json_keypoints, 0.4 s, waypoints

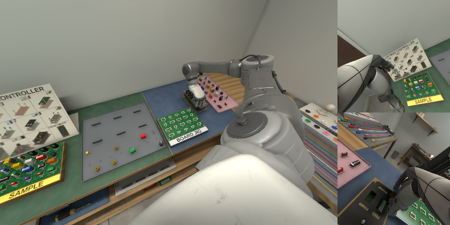R 440 -560 60, 0 0 -100, -98 20 0, 14, tips 16 29 122, 18 72 124, 7 47 80, -11 44 71. L 579 344 418, 0 0 -100, -100 0 0, 104, tips 9 10 133, 25 -112 135, 6 -113 135, -11 -113 131. Base. Head -39 48. Camera 116 -51 635, 51 -42 -75, -63 -77 0
{"right": {"points": [439.4, -560.2, 180.1, 456.2, -563.3, 60.1, 422.9, -556.7, 60.0], "thumb": [16.2, 29.3, 122.1], "index": [17.6, 71.8, 123.5], "middle": [6.9, 47.0, 80.1], "ring": [-10.8, 43.9, 71.0]}, "left": {"points": [579.6, 344.0, 537.5, 517.4, 344.0, 417.7, 641.1, 344.1, 417.4], "thumb": [8.8, 9.9, 133.1], "index": [24.9, -112.5, 134.8], "middle": [6.5, -112.6, 135.3], "ring": [-11.4, -113.3, 131.3]}, "base": [0.0, 0.0, 0.000], "head": [-0.686, 0.844]}

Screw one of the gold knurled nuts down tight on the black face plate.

{"right": {"points": [440.7, -558.2, 179.4, 451.3, -560.9, 59.4, 428.9, -556.5, 59.4], "thumb": [17.7, 37.7, 122.2], "index": [18.4, 63.2, 123.6], "middle": [6.8, 47.8, 79.4], "ring": [-10.8, 43.9, 71.1]}, "left": {"points": [579.6, 344.5, 537.5, 517.4, 344.2, 417.7, 641.1, 344.3, 417.3]}, "head": [-0.684, 0.844]}
